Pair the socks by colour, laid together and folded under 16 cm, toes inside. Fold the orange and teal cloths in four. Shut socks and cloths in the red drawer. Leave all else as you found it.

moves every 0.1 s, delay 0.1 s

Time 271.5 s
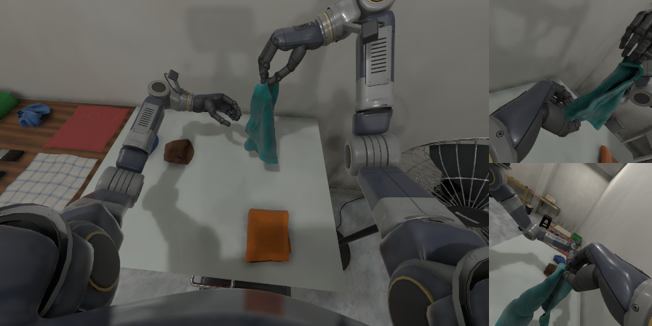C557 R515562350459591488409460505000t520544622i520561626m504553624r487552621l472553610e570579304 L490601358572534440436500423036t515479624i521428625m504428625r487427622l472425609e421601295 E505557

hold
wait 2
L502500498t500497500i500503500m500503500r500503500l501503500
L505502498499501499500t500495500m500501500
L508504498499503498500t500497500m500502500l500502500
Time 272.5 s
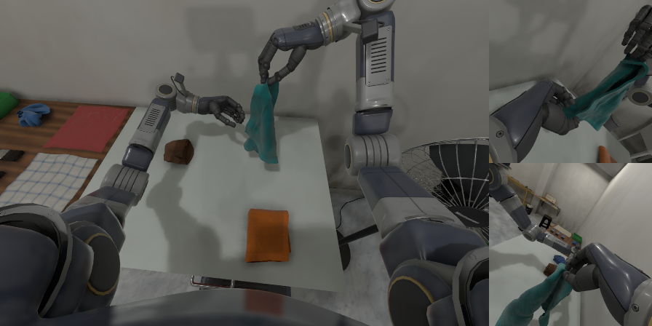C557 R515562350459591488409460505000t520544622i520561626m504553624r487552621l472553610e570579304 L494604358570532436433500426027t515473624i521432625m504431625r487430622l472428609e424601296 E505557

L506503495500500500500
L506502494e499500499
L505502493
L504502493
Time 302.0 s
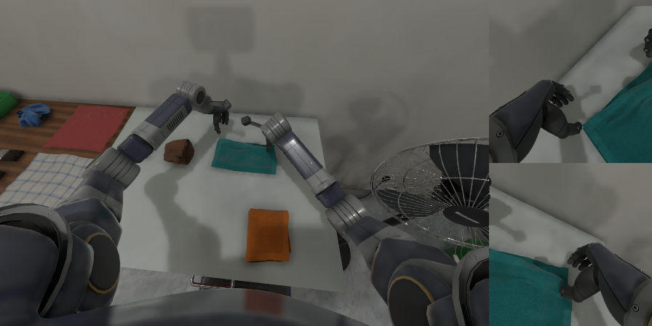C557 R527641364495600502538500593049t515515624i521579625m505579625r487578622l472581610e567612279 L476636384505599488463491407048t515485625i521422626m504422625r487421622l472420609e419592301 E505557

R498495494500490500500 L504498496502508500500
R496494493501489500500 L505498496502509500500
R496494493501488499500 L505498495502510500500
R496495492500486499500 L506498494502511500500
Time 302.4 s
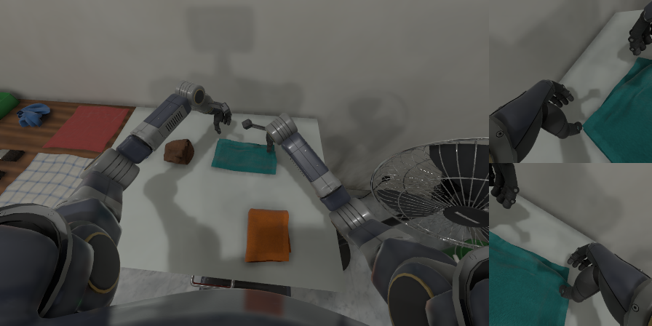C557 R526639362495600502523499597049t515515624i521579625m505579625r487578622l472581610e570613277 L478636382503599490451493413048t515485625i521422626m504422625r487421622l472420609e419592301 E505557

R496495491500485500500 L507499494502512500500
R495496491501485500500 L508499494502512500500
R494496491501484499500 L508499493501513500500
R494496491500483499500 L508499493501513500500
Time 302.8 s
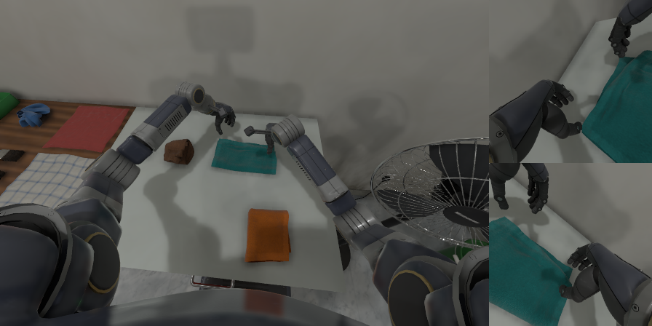C557 R523637359496600501500499600049t515515624i521579625m505579625r487578622l472581610e572614275 L481635380501600493437495423048t515485625i521422626m504422625r487421622l472420609e419593301 E505557

R494496491500483500500e509498498 L508498493502513500500
R494496490500484500500 L509499493502513500500
R494497490501484499500 L509499493502512500500
R493498491501484500500 L508499494501512500500
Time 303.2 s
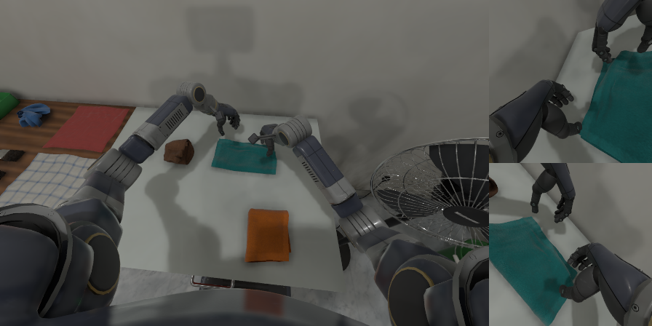C557 R521636355497600501475499597049t515515624i521579625m505579625r487578622l472581610e575614273 L484635378500600495423497437048t515485625i521422626m504422625r487421622l472420609e420593301 E505557

R493498492500484500500 L508499494501512500500e503495505
R494498493500484499500 L508499494501511500500
R494499493500485500500 L508499494502511500500
R494499493500485500500 L508499495502511500500
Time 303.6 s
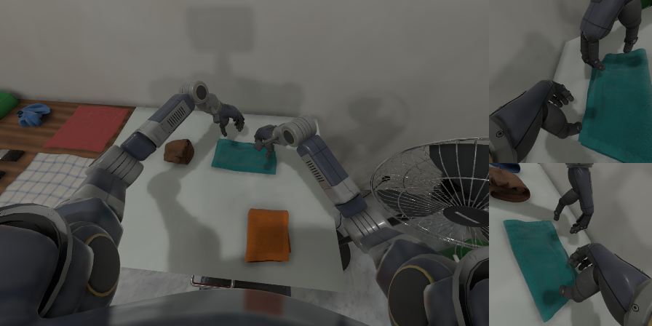C557 R518635352498600501452498588049t515515624i521579625m505579625r487578622l472581610e577614273 L488635376499600497413498451048t515485625i521422626m504422625r487421622l472420609e421591303 E505557

R494499493501486500500 L507499495501510500500
R496500496501491500500 L504499496
R499500498
L500500499500500500500
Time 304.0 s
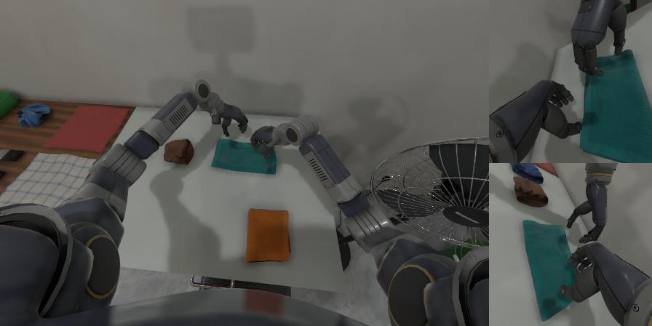C557 R516635350498600501438498579049t515515624i521579625m505579625r487578622l472581610e579613273 L490635374499600499408498461048t515485625i521422626m504422625r487421622l472420609e423591304 E505557

hold
hold
R496500497500493500500 L504500497501505500500
R492500494500486500500 L508501495501510499500
R490501493501483500500 L510501494501511499500
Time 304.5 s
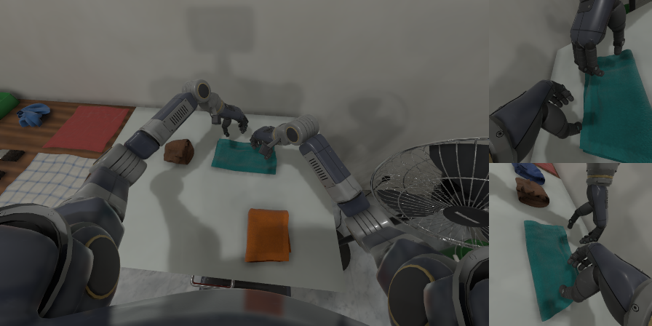C557 R515635350498600501435498576049t515515624i521579625m505579625r487578622l472581610e579613273 L491635374499600499407499464048t515485625i521422626m504422625r487421622l472420609e424591304 E505557

R490502494501482499500 L509501494502511500500
R490502494500481499500e503491511 L509502494502511500500
R489501494500482500500e503490511 L509502494501511499500
R489502494501483500500 L509503494501511499500
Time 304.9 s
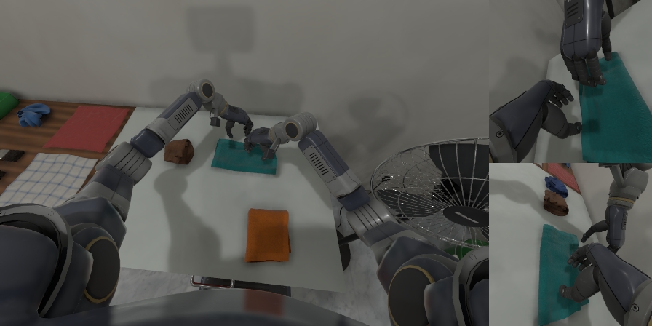C557 R511636347499600501417498556049t515515624i521579625m505579625r487578622l472581610e580610277 L495636372500600501402500481048t515485625i521422626m504422625r487421622l472420609e427591305 E505557

R490503494501483500500 L509503495501510499500
R490503495501483500500 L508503495501509500500
R490503496500485500500 L507503495501508500500
R490503495500487500500 L506504496501506499500
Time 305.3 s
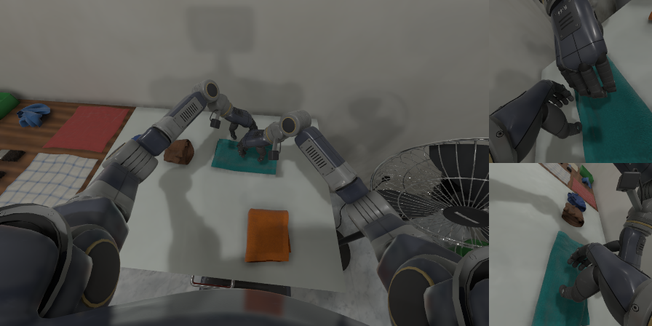C557 R506638345498600502406498533049t515515624i521579625m505579625r487578622l472581610e579607281 L499638370501600503400501496048t515485625i521422626m504422625r487421622l472420609e430590307 E505557

R492503496501488500500 L505504497500505499500
R493504496501490500500 L503504497500504500500
R494504497500492500500 L502504497
R495504497500494500500 L502505497500501500500
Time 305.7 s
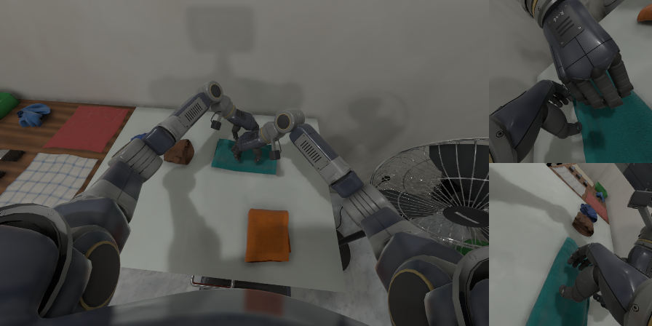C557 R502639344498600502401498515049t515515624i521579625m505579625r487578622l472581610e577606284 L501640369502600503400502504048t515485625i521422626m504422625r487421622l472420609e433590307 E505557

R496504498500496500500 L502506498
R497506498 L501507499
R498508498 L500509498
R499511498 L500509498
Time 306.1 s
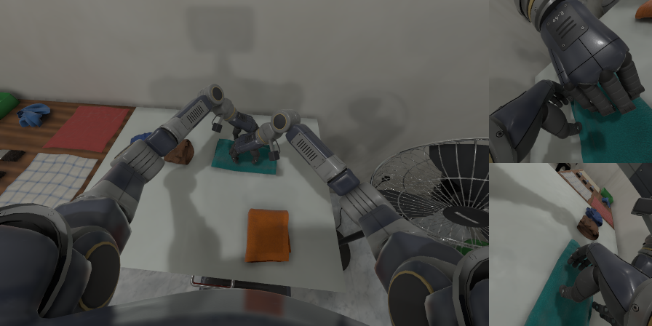C557 R500642343498600502400498508049t515515624i521579625m505579625r487578622l472581610e575605285 L501643369502600503400502505048t515485625i521422626m504422625r487421622l472420609e434591307 E505557

R499511499 L501509499
R499510499 L501508499
R500509499 L500507499
R500507499 L500505499
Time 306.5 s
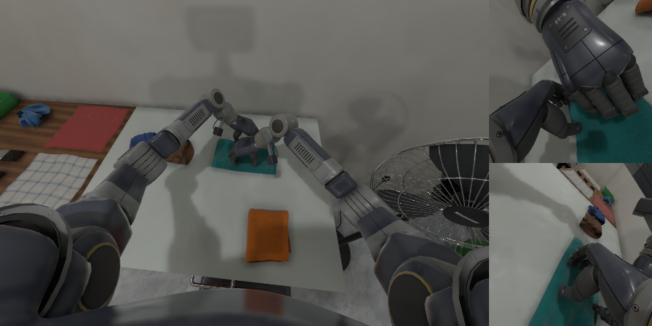C557 R500647343498600502400498509049t515515624i521579625m505579625r487578622l472581610e574607284 L502647369502600503400502505048t515485625i521422626m504422625r487421622l472420609e435593306 E505557

R500505499 L500504498
R500504499 L500504498
R500503499m499500500
hold
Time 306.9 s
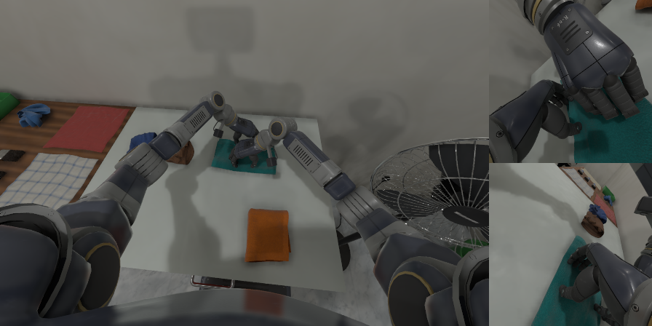C557 R500649343498600502400498509049t515515624i521579625m505579625r487578622l472581610e574607283 L502649369502600503400502505048t515485624i521422625m504422625r487421622l472420609e436593306 E505557

Rt500501501 L499503499t500499500
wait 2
Rt500504500i500498500m500499500r500495500l500494500 Lt500496500i500502500m500501500r500506500l500506500
Rt501511498i500494499m500497499r500494500 Lt501490499i500505500m500502500
Rt501518497i500491499m500495499 Lt501485498i500508499m500504499
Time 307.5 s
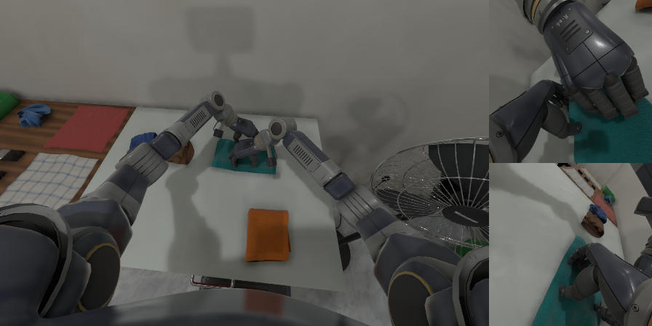C557 R500649344498600502400498509047t515516625i521578625m504578625r487576622l472577610e574607284 L502649369502600503400502505047t515484624i521422625m504422625r487424622l472423610e436593307 E505557

Ri500492499m500495499r500497500l500498499 Lt501485498i500508499m500505499r500503500l500502500
Rt501512498i500493499m500495500r500497500l500497500 Lt501487497i500509498m500505499r500504500l500503500
Rt500504499m500496500r500495500l500495500 Lt500494499i500505499m500504500r500505500l500504500
Rt500501500m500496500r500495500l500495500 Li500504500m500504500r500505500l500505500
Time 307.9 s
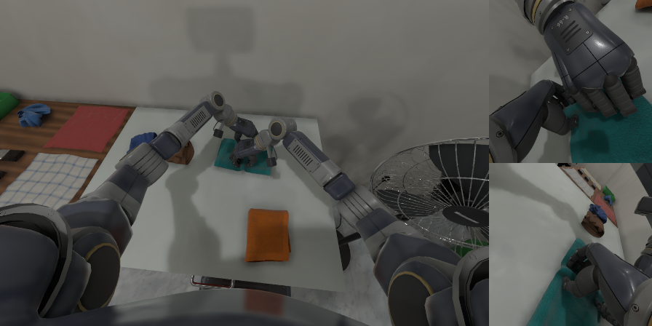C557 R500649343498600502400498509022t516533622i521569624m504572624r487571622l472573609e574607283 L502649369502600503400502505023t516468622i521432624m504428624r487430622l472427609e436593306 E505557

Rt500497501i500499500r500496500l501496500 Lt500502502i500501501m500502501
Rt500500501i500498501r500497500 Lt500498500i500503500m500503500r500503500l500503500
Rm500499501l500498500 Lt500498500i500504500r500503500l500503500
Rt500506498i500495499m500497500r500498500l500498500 Lt500495499i500505499m500504499r500503500l500503500
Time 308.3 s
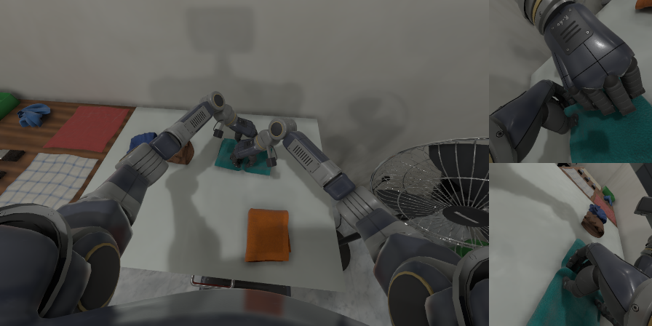C557 R500649343498600502400498509020t516533622i521567625m504569624r487566622l473568609e574608283 L502649369502600503400502505020t516467623i521433625m504431625r487434622l472432610e436593307 E505557

Rt500508498i500493499m500495500r500497500l500497500 Lt500496500l500503500
Rt501512496i500492498m500494499 Lt501491497i500507498m500504499r500502500
Ri500493498r500498500l500498500 Lt501490497i500507499m500504500r500502500l500502500
Rt501511497i500492498m500496499r500498500l500498500 Lt501488495i499508498m501505499
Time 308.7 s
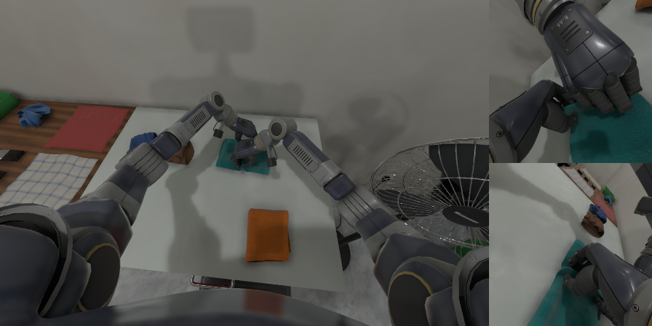C557 R500649343498600502400498509009t516539621i521562624m504564624r487563622l473565609e574608283 L502649369502600503400502505012t516463622i521437624m504435624r487437622l472435610e436593306 E505557

Rt501510497m500496499r500498500l500498500 Lt501488496i499508498m501505499r500502500l501502500
Rt501511497i500491498r500498500l500498500 Lt501488496i499509498r500502500l501502500
Rt501511496i500490497m500496499r500497500l500497500 L500501499t501488496m500504499
Rm500496499 Lt501487496i500510498m500505499r500502500l500502500
Rt501512495i499490497m500495499r500498500l500498500 Lt501487495i500510497
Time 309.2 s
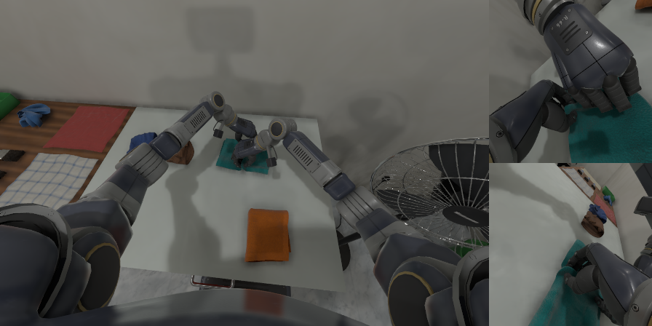C557 R500649343498600502400498509006t516541621i521561624m504562624r487560622l472562609e574608283 L502649369502600503400502505008t516461622i521439624m504437624r487440622l473438610e436593307 E505557

Lt501486495i500510497m500505499r500502500l500502500
Ri499490497r500498500l500499500 Li499511497m500506499r500502500l500502500
Rt501513495i500489497l500499500 Lt501485494
R501501499m501495499l500499500 Lm500506498l500502500
Rr500498500l500499500 L499502499t501484494i500512496r500502500
Rt502514495i500489497l500499500
Ri499488496m500495498l500499500 Lt502483494m500506498
Rt501515494l500499500 Ll500501500
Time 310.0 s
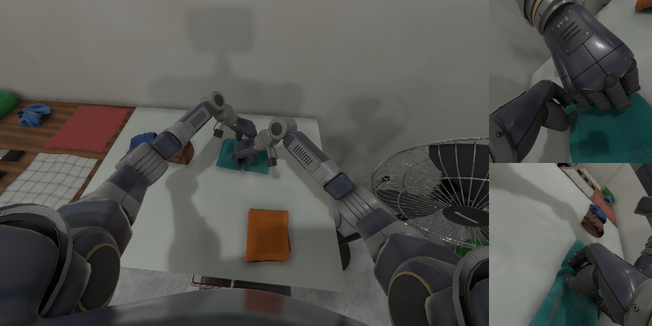C557 R500649344498600502400498509005t516541622i521560625m504560625r487557622l472558609e574608283 L502649369502600503400502505007t516461622i521440625m504439625r487444622l473442610e436593307 E505557

R501501498m500494498r500498500l500499500 L499501499
R501499498 L499500499t501483493i499513496m501506498r500501500
R501496498 L499497498e497497502
R501492498l500499500 L499492498l500501500
R500488498t502516494i500488496 L500487498t501482493m500506498
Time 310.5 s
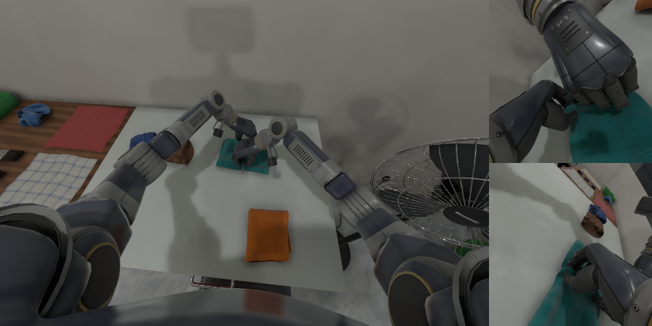C557 R500648343498600502400498509004t516541622i520560625m504560625r487555622l472557609e574607283 L502648369502600503400502505006t516461623i521440626m504440625r487445622l472443610e435593306 E505557

R500484498e504493505 L500484497m500506498r500501500
R501483497i500487496m501494498 L500482497
R501483497r500498499 L500483497i499514495m500507497l500501500
R500484497l500499500 L501484497
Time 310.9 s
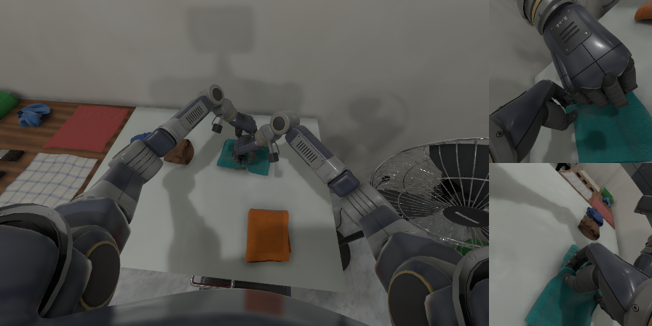C557 R500641342498600502400498509004t516541623i521560625m504560625r487555622l472556609e576606285 L502641368502600503400502505006t516461623i521440626m504441625r487446622l472444610e433591307 E505557

R500484496t501517493i499487495m500493497 L501484496t501481492
R500484496 L500484495r500501500
R501483494 L500483494
R501482493 L501482494
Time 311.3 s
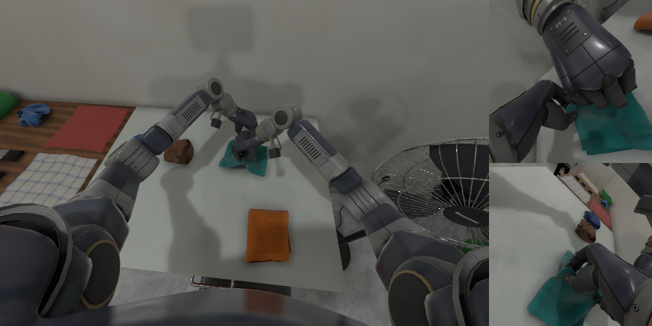C557 R500635341498600502400498509004t516540623i521559625m504559625r487554622l472555609e576604286 L502634366502600503400502505006t516461623i522440626m504441625r487447622l472445610e431590307 E505557

R501481493 L502481493
R502481493 L502481492e495493502
R502482492 L501482492e494493502
R501483491 L501482492
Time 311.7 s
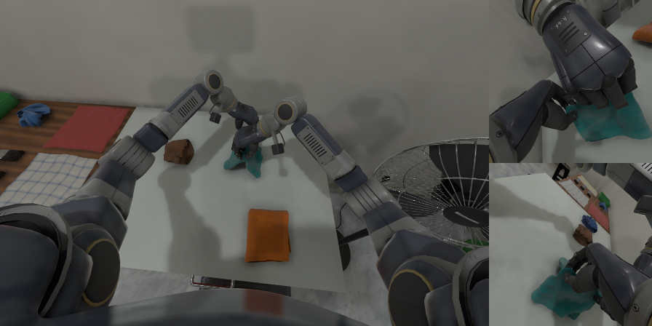C557 R501627338498600502400498509004t516540623i521559625m504559625r487554622l472555609e578603286 L503626364502600503400502505006t516461623i522440626m504441625r487447622l472445610e429588307 E505557

R501483492 L502483492
R502484493 L502485492
R502487493 L501487493
R501489494 L501489494
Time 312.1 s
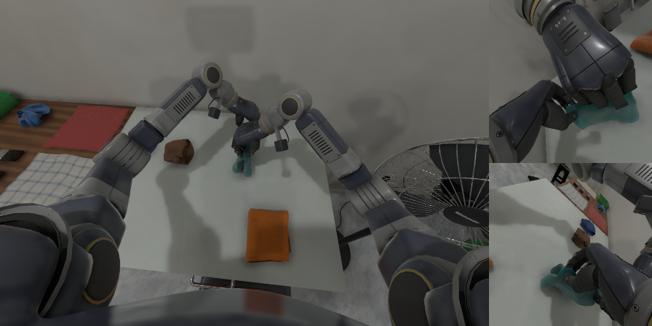C557 R501620335498600502400498509004t516540623i521559625m504559625r487554622l472555609e579601287 L503620361502600503400502505006t516461623i522440626m504441625r487447622l472445610e427586308 E505557

R500492495e503495503 L501492496
R500495497 L501495497
R501498498 L500497498
hold
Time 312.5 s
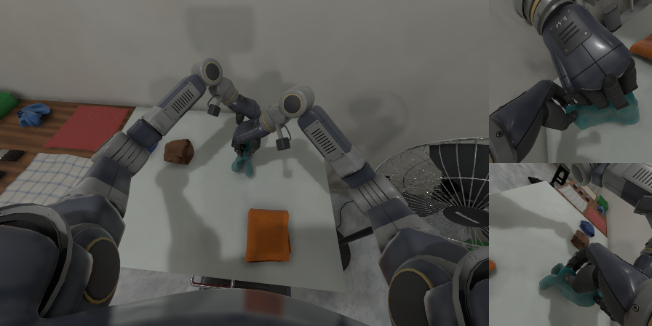C557 R502617334498600502400498509004t516540623i521559625m504559625r487554622l472555609e580600288 L503617359502600503400502505006t516461623i522440626m504441625r487447622l472445610e426585308 E505557

hold
hold
hold
hold
